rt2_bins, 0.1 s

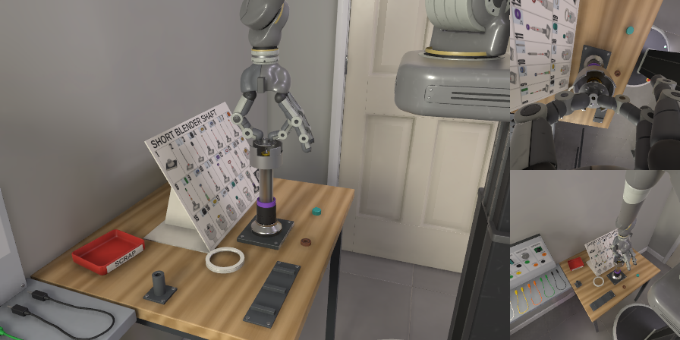R 441 28 1034, -1 -1 -100, -99 -17 1, 10, tips 0 -20 158, 30 98 175, 0 14 160, -30 95 176. Base. Camera 142 885 1326, 33 -86 -38, -94 -35 -1

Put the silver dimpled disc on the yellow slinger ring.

0 128 128 126 128 128 128 255 128 128 128 128 128 128 128 128 128 128 128 128 128 128 128
